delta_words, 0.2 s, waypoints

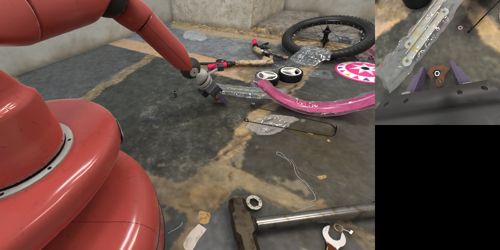R 107 498 781, 55 79 27, 44 0 -90, 60. Camera 523, -5 63 77, 100 8 0

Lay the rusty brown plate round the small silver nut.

R right 1 down 3 close 11
